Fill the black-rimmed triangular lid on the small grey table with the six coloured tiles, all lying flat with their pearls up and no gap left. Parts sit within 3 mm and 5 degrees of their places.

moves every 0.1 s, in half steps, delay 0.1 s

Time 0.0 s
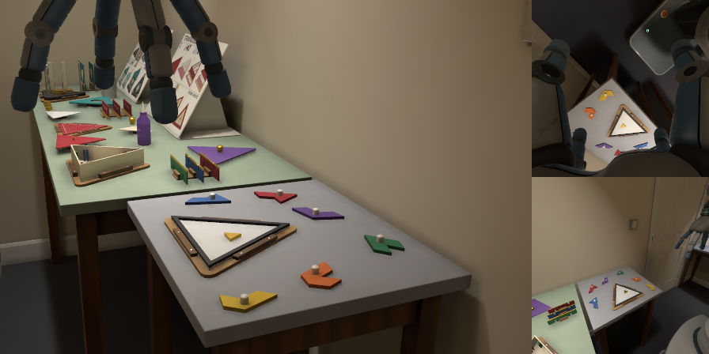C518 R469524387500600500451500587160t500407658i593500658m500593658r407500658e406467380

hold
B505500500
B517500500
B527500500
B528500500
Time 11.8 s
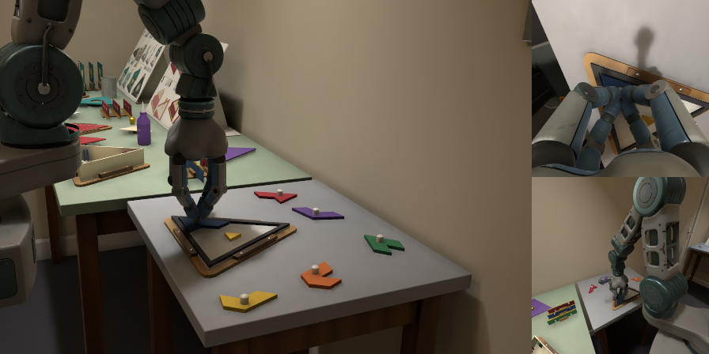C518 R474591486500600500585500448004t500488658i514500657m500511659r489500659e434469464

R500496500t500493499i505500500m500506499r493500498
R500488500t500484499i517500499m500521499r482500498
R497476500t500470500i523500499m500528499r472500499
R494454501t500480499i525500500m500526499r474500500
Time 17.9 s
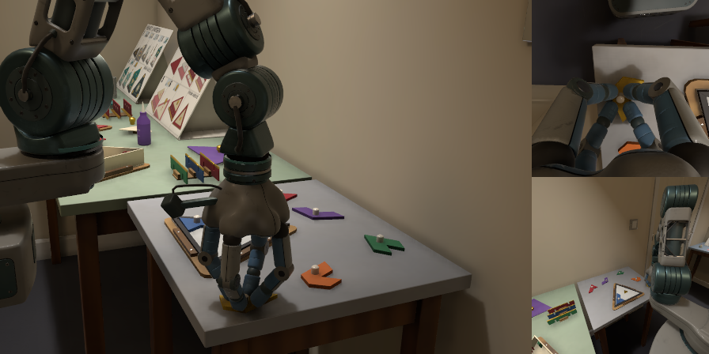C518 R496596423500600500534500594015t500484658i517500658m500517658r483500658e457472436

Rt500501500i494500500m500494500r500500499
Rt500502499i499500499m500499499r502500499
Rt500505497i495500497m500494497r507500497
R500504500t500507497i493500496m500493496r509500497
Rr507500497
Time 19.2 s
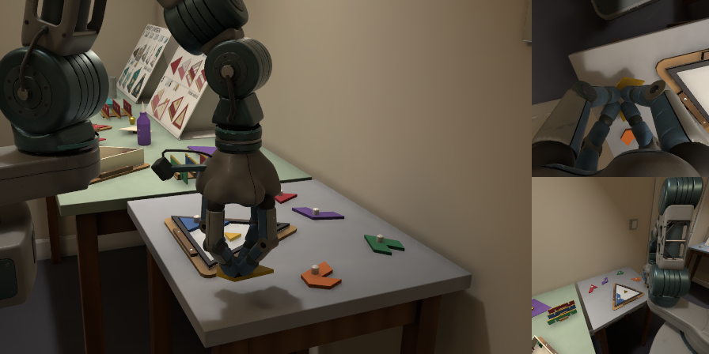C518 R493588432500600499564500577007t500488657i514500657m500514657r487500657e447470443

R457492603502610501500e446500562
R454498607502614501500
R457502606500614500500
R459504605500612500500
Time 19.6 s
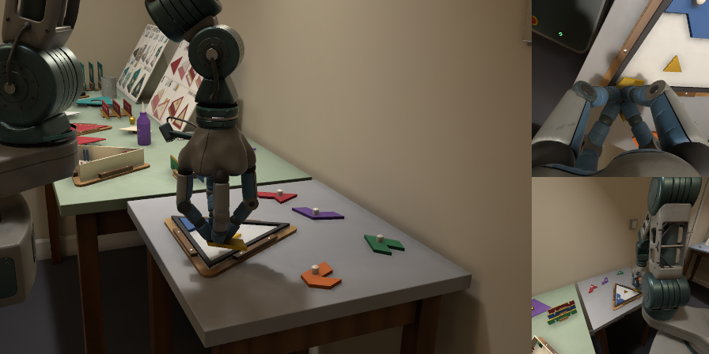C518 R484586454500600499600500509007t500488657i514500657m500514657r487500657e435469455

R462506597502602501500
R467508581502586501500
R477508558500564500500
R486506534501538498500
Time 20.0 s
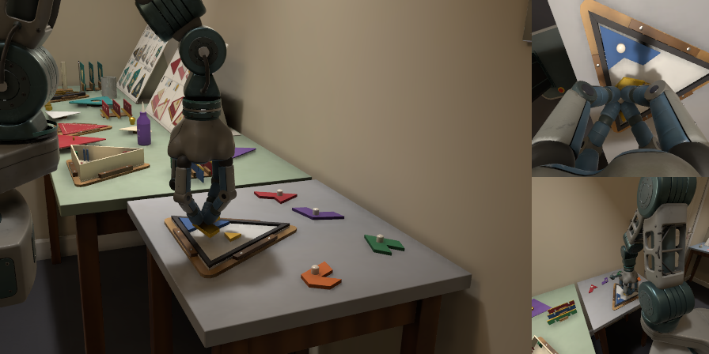C518 R476588474499600499580500440007t500488657i514500657m500514657r487500657e428470465

R492504517501518498500
hold
hold
R500500500502500501500
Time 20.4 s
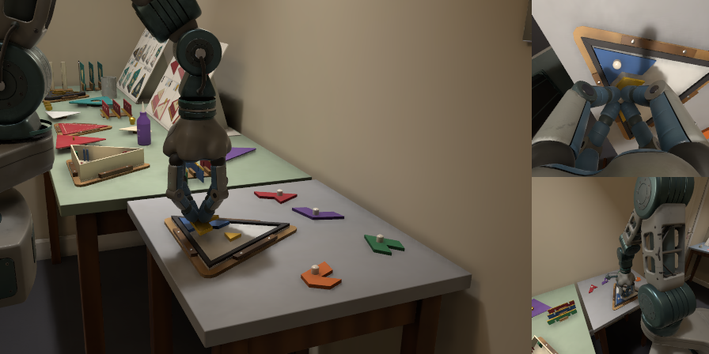C518 R475588476500600499575499434007t500488657i514500657m500514657r487500657e427470465

hold
R501500498
hold
Ri493501496r506501496
R500502500i493501496r506501496
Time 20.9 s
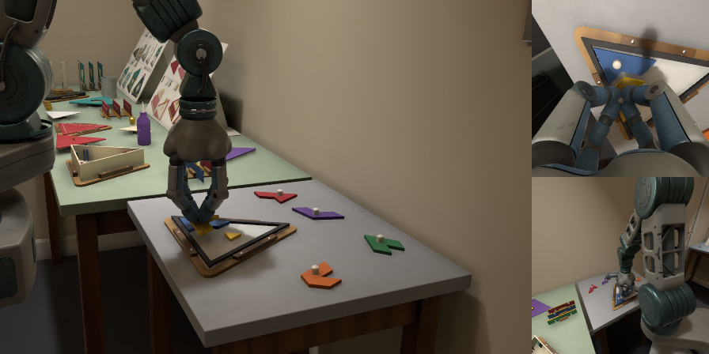C518 R475588476500600500575500434007t500488657i514500657m500514657r487500657e428470465

R500506500i493501497r506501497
R500510500
R498512499t500502499i495501498m500495498r504501499
R500512500i495501497r504501498
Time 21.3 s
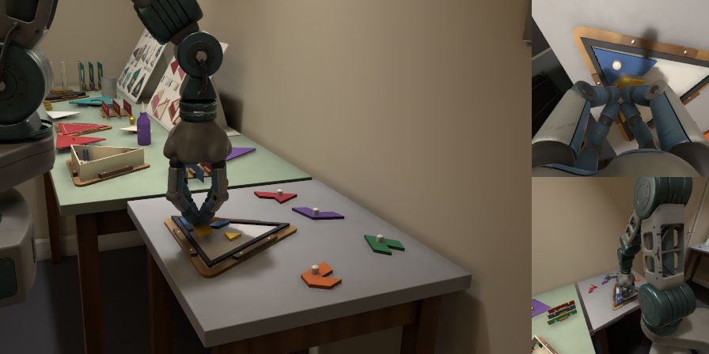C518 R475590476500600500575500434007t500488657i513500657m500514657r487500657e429471466

R500512500i495501497r504501498
R500512500i495501497r504501498
R500510500i495501498r504501498
R499508502
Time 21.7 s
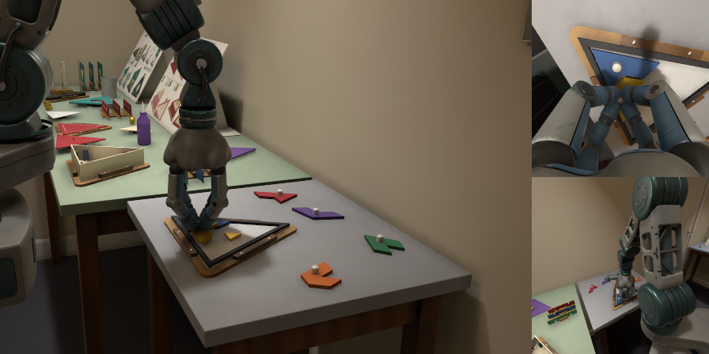C518 R475593476500600500575500434008t500487657i514500657m500514658r487500657e431471466

R499506502
R496504502
R496500502
hold
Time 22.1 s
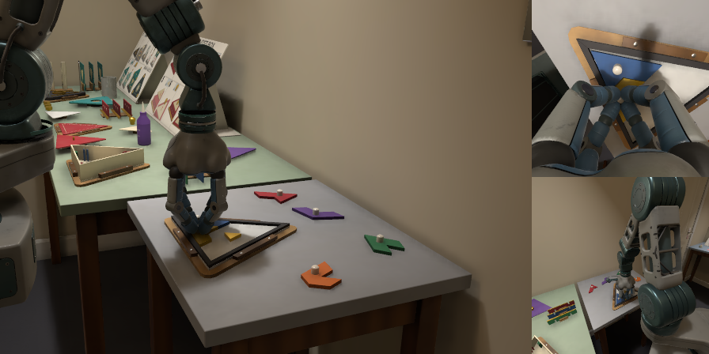C518 R475594476500600500575500434008t500487657i514500657m500514658r487500657e432471466

Ri495501497m500494497r504501498
Ri495501497r504501498
Ri495501498r504501498
Rt500502499i496501498m500495497r504501498
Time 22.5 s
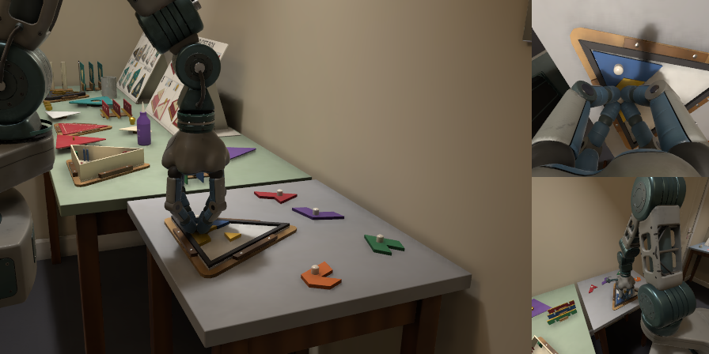C518 R474594476500600500575500434008t500487657i514500657m500514658r487500657e431471466

Rt500501500i498501499m500498499r502501499
Rt500499500i501500500m500501500r499500500
Rt500497500i503500500m500503500r497500500
Rt500497500i503500500m500503500r497500500
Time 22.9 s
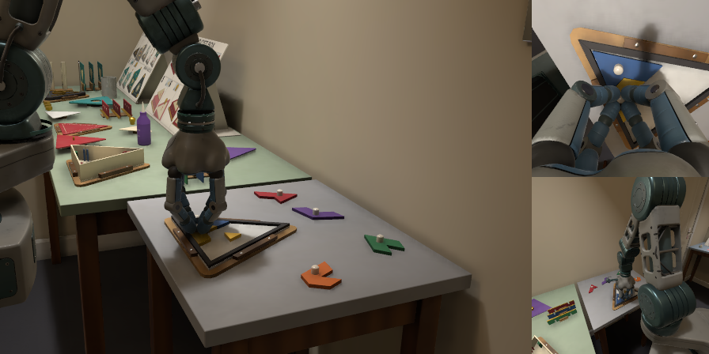C518 R475594476500600500575500434011t500486658i515500657m500515658r486500657e431471466

hold
Rt500498500
R500498500r499500500
R500494500
R502486501500498500500
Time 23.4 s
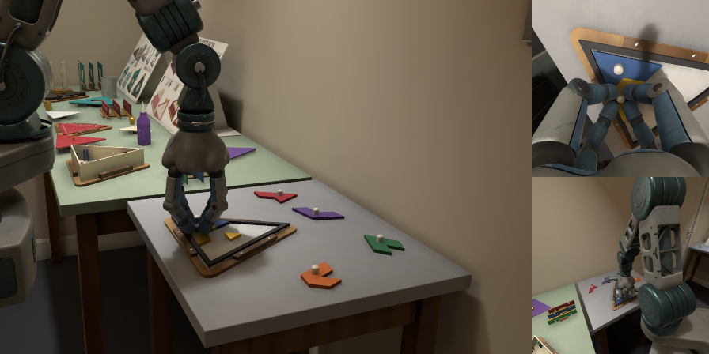C518 R475593476500600500575500434016t500483658i517500657m500517658r483500657e431471466

R505476507500494500500
R516474525500478500500
R531476547500456500500
R550482575500430500500
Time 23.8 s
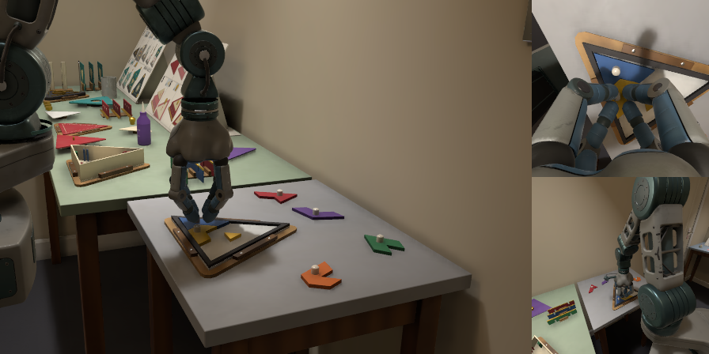C518 R478588482500600500585500447016t500483658i517500657m500518658r483500657e430471467

R565490599500410500500
R575496615500396500500
R579500620500390500500
R579504620501390498500
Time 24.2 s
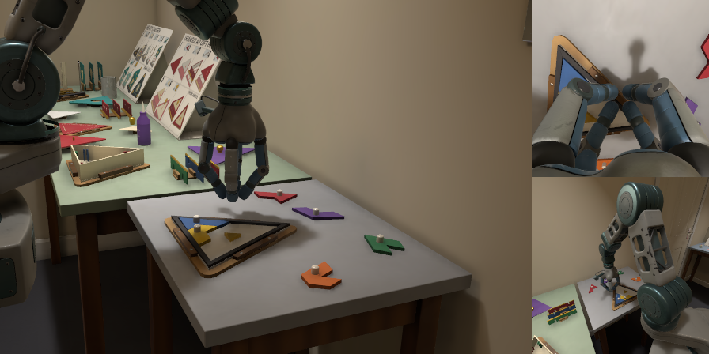C518 R493586504499600499599501516016t500483658i517500657m500518658r483500657e443477477

R577510622503390500500
R570514611503400500500
R560520593503416500500
R542518563502440497500
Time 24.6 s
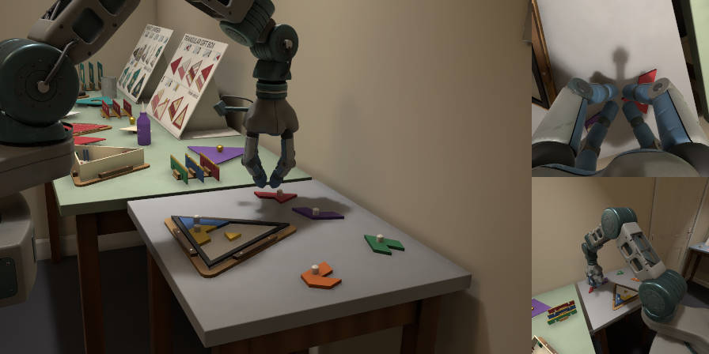C518 R506589525499600499569501573016t500483658i517500657m500518658r483500657e455487486

R526512535502466497500
R512506514501486498500
R505502504
hold
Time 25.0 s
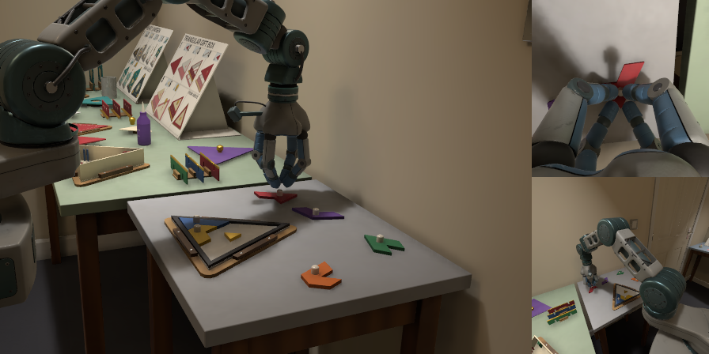C518 R511591532500600499550501587016t500483658i517500657m500518658r483500657e461495491

R501500498503500500500
hold
hold
R500508500
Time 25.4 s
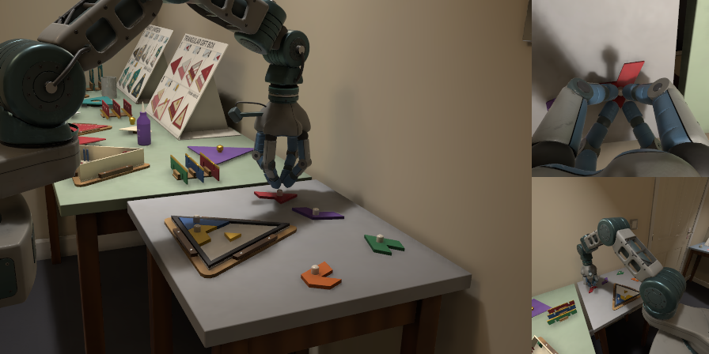C518 R511591532500600500550500587016t500483658i517500657m500518658r483500657e461494490

R499518502
R500524500
R500522500
R500516500
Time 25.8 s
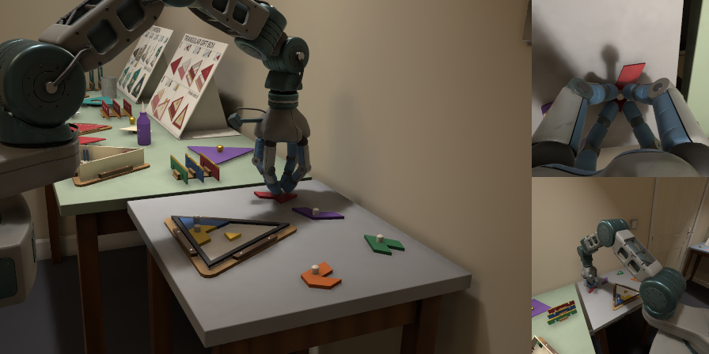C518 R511595532500600500550500587016t500483658i517500657m500518658r483500657e462496491

R500508500
hold
hold
Rt500505500i495500500m500495500r504500501
hold
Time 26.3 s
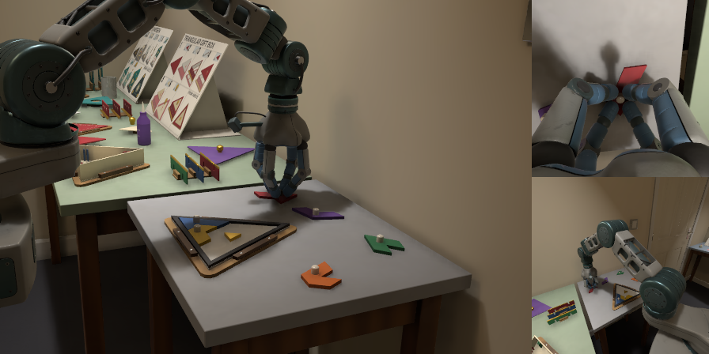C518 R511596532500600500550500587014t500484658i516500658m500517658r484500657e462496491

R500504500t500505500i495500500m500495500r505500500
Rt500501500i499500500m500499500r506500500
R500504500t500502499i497500499m500497499r503500499
Rt500505497i492500496m500492496r507500496
R500502500t500506497i491500495
R500496500r507500496
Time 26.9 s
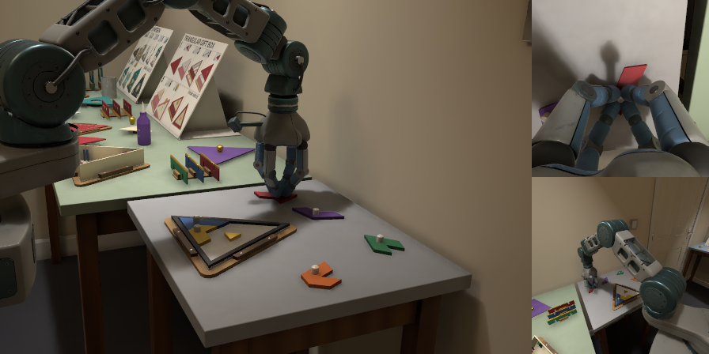C518 R511596532500600500550500587007t500487657i514500658m500513658r487500658e462496491

R497482490i492500496
R494468472
R488460437e473454466
R481462401e465440447
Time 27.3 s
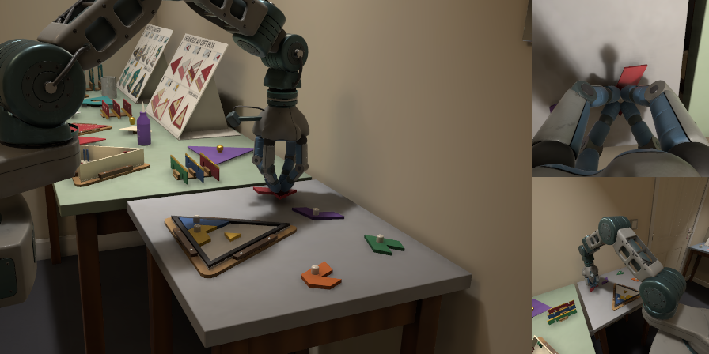C518 R510591525500600501550499587007t500487657i513500658m500513658r487500658e459491487

R474470378
R474484368
R474498368
R473506375
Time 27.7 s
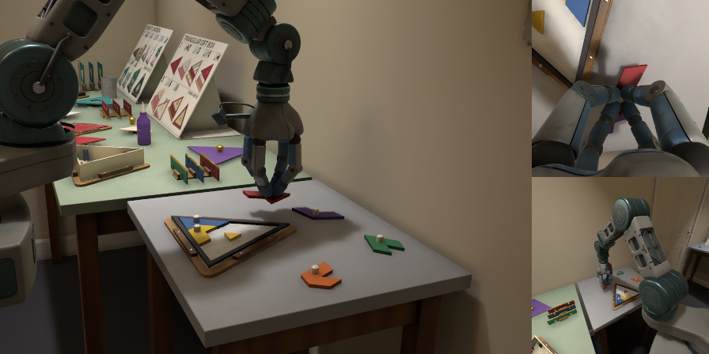C518 R504587499501600501550499587007t500487657i513500658m500513658r487500658e452478473

R479508400
R488506437
R494504472
R497502490
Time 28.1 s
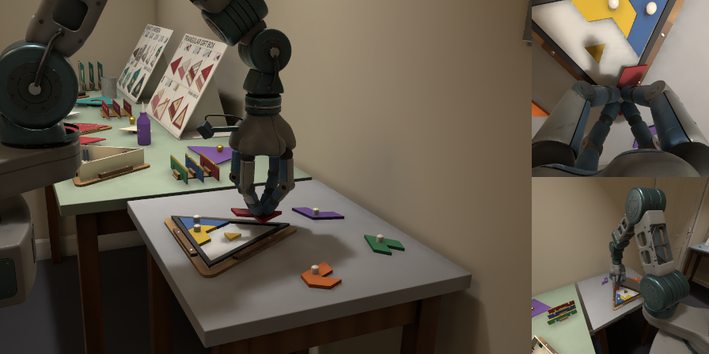C518 R501588485500600501550499587007t500487657i513500658m500513658r487500658e450475466

hold
hold
hold
R500502500499498502500
R500506500
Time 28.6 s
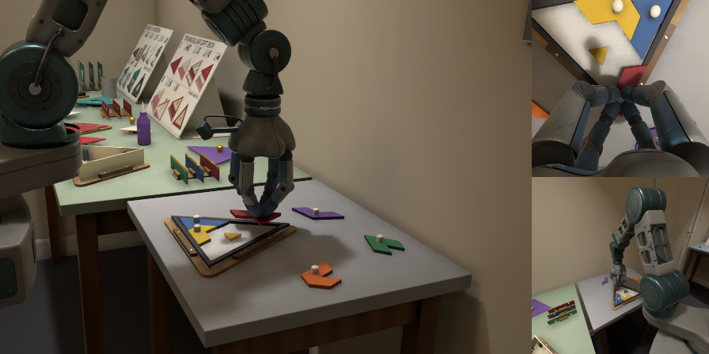C518 R501588484500600500550500587007t500487657i513500658m500513658r487500658e450475466

R503510500
R502512501
R500512500
R500512500m501492496
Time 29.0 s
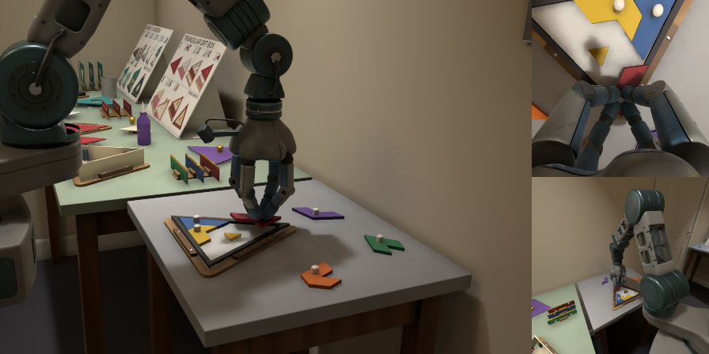C518 R501591484499600500549501587007t500487657i513500658m500513658r487500658e452476467

R500512500
R500510500
R500508500
R500506500
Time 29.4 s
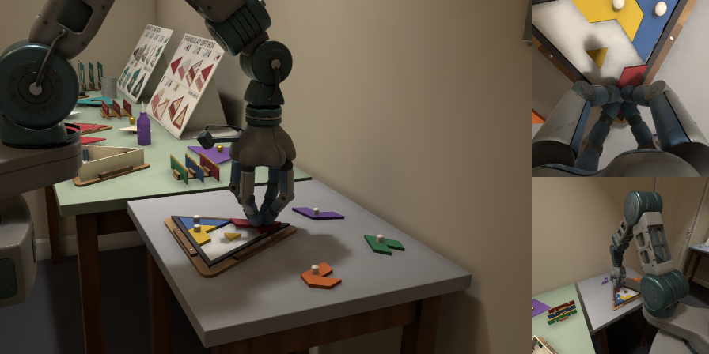C518 R501593484499600500549501587007t500487657i513500658m500513658r487500658e453477467

hold
hold
Rt500504498i493500497m501493496r506500497
Rt500502499i497500498m501496498r503500498
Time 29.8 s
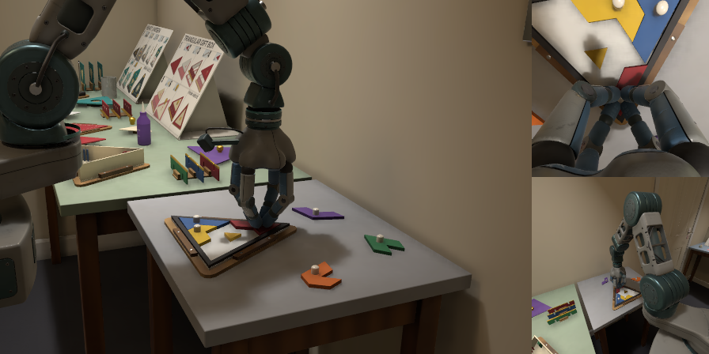C518 R501593484500600500549500587007t500487657i513500658m500513658r487500658e454477467

Rt500499500i501500500m500501500r499500500
Rt500498500i502500500m500502500r498500500
Rt500496500i504500500m500504500r496500500
hold
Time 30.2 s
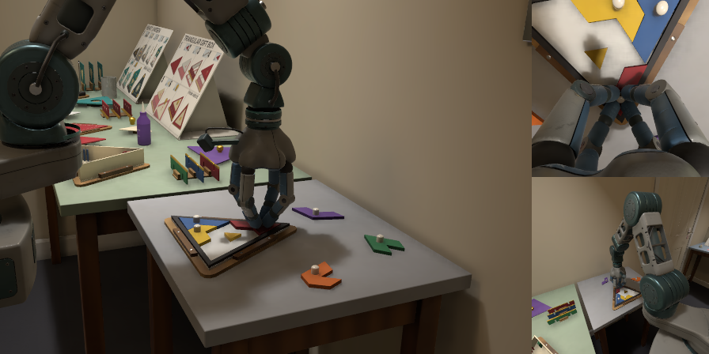C518 R501593484500600500549500587012t500485658i516500658m500516658r485500658e454477467

Ri502500500
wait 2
R500498500
R500494500
R503486502
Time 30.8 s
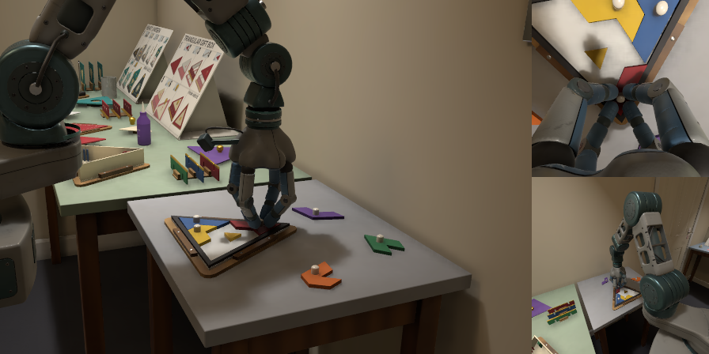C518 R501593484500600500549500587016t500483658i518500658m500518658r483500658e453477467

R509478507500504500500
R535478527500520500500
R568484556498540499500
R594496578500554500500
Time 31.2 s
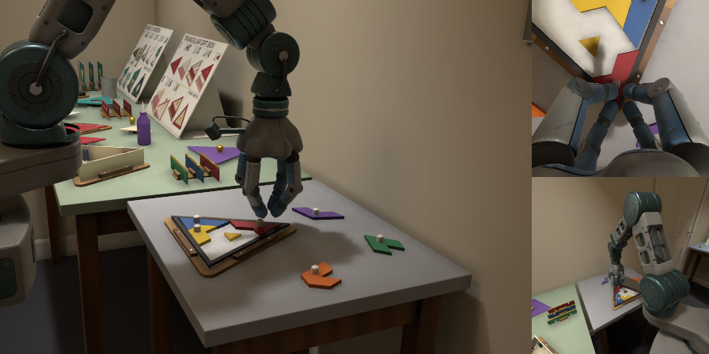C518 R506589488500600500558500582016t500482658i518500658m500518658r483500658e453477468

R603508589500560500500
R588514572501552498500
R559512548501534498500
R530506523501518498500
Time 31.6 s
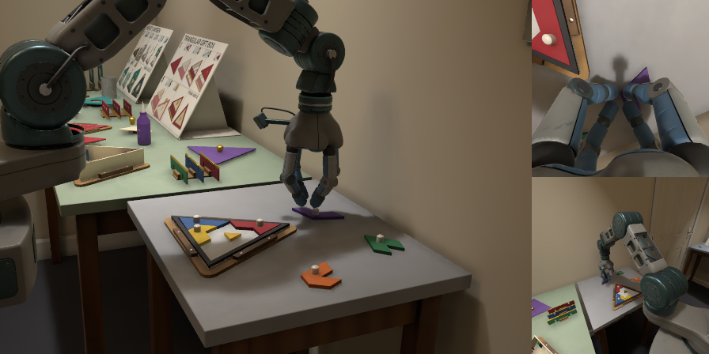C518 R526591505499600499585501553016t500482658i518500658m500518658r483500658e469492477

R511502509
hold
R500500500501500498500
hold
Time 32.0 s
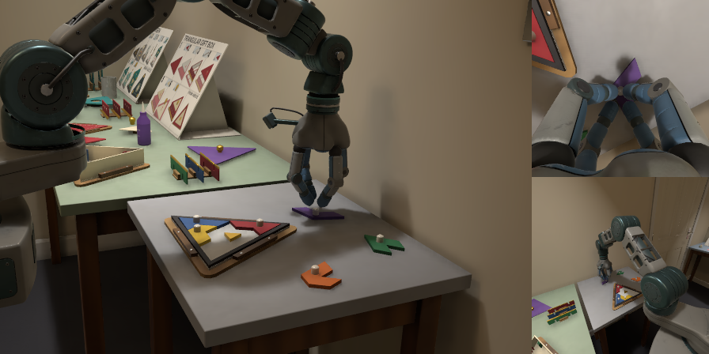C518 R528591506500600499587501550016t500482658i518500658m500518658r483500658e470493478

R500502500
R500510500
R498520499
R498524499
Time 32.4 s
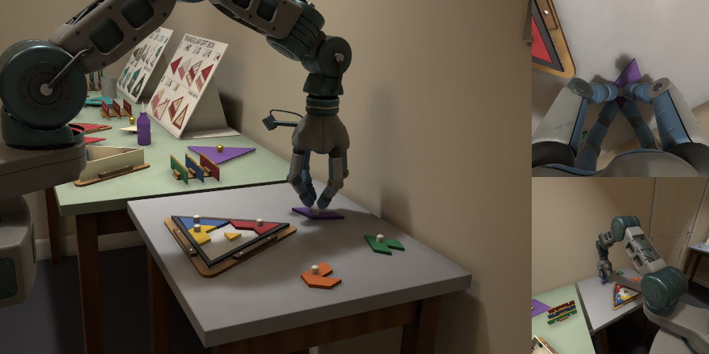C518 R528593506500600500587500550016t500482658i518500658m500518658r483500658e470494478

R500522500
R500514500501500498500
R500508500
hold
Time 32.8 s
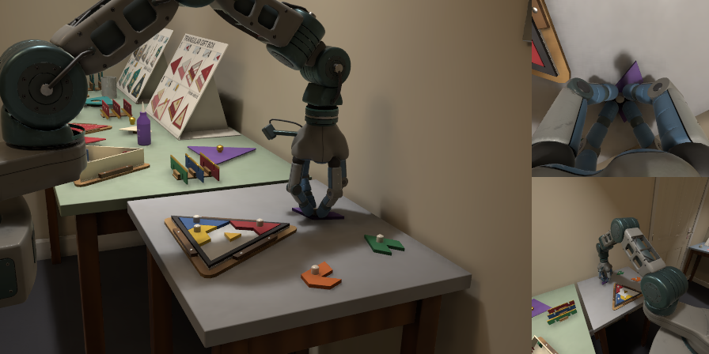C518 R528596506500600500587500550016t500482658i518500658m500518658r483500658e471495478

hold
Rt500505500i495500500m500495500r505500500
hold
Rt500506500i494500500m500494500r501500500
Rt500500499i499500500m500497500
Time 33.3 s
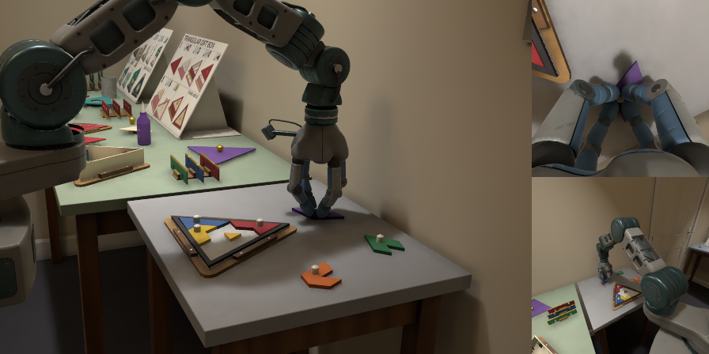C518 R528596506501600500587499550010t500485658i515500658m500515658r484500658e471495478

Rt500504497i495500497m500495497r507500496
Rt500506497i492500496m500492496r510500496
Rm500493496
R500496500r506500497
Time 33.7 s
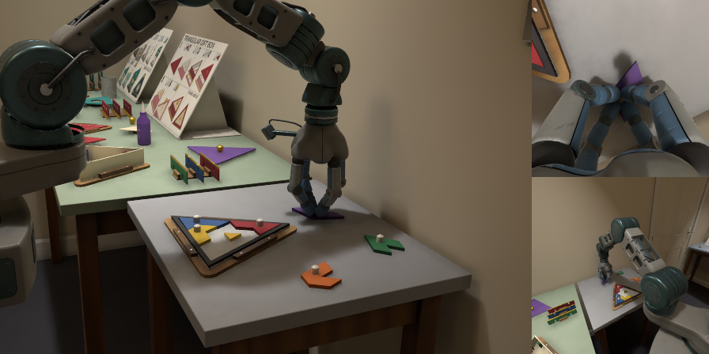C518 R528596506501600500587499550007t500487657i514500658m500513658r487500657e471495478

R497488498500502500500t500504498
R486474492500512500500i494500497m500495497r505500498
R470462479500526500500t500503498i495500497r504500498
R443460463500548500500
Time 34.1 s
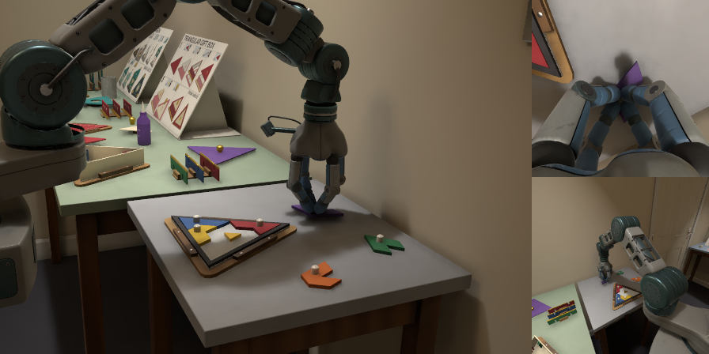C518 R526593505501600500589499545007t500487657i514500658m500513657r487500657e467491477

R421464445499566502500t500503499m500496498
R404476435499580502500m500495498
R397488430499588502500t500504498i494500497m500494497r505500497e411452474
R393498429499590502500i493500497r506500497e410460475
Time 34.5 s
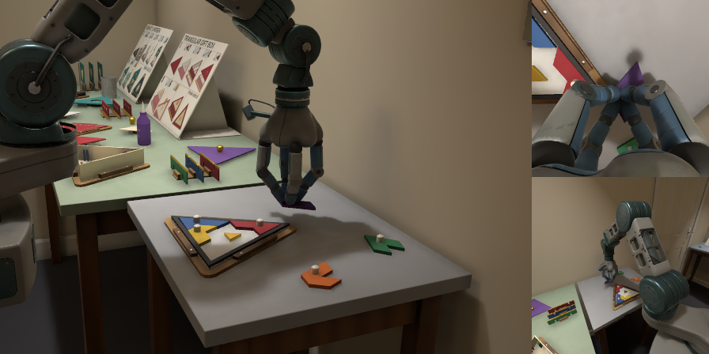C518 R511587495501600500600499505008t500487658i514500657m500513657r487500657e456481472

R395504430499588502500
R407508437499580502500m501494497
R424510448499566502500m501494497
R450508466499542502500
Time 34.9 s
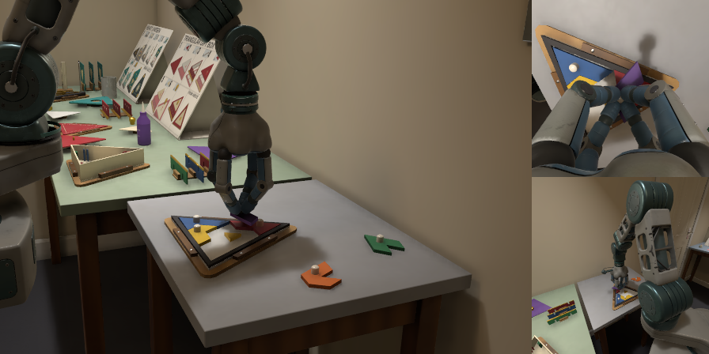C518 R488587480501600500580499440007t500487657i514500657m500513657r487500657e435472466

R474504482499522502500
R491502493
R496500499499502502500t500503499i495500498m501496498r504500498
Rm501496498
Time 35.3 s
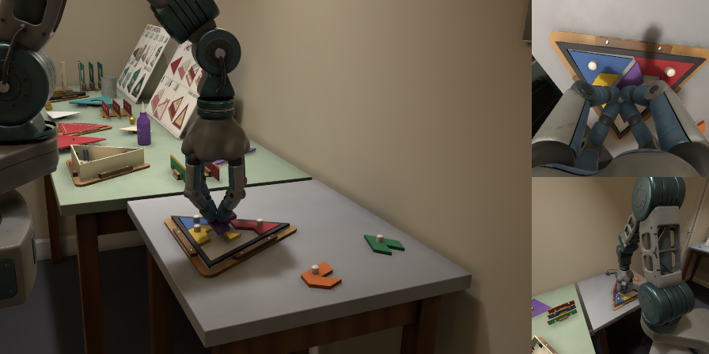C518 R483588476501600500570499429007t500487657i514500657m500513657r487500657e433472466

R500500500m501496498
Ri495500497m501496498
R501504498
R500508500
